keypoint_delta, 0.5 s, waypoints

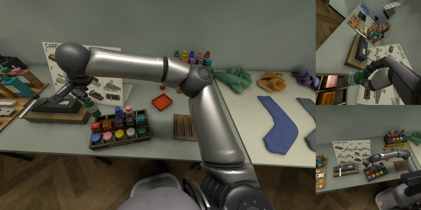R -270 302 266, 1 100 0, -86 0 52, 15, tips 13 25 104, 20 53 105, 5 52 105, -8 36 47. Base. Head -13 52. Camera 494, 0 78 62, 100 0 0

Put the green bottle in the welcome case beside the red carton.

R495538500486501507512500492t502518494i498490497m500492497r500500500 B500500500
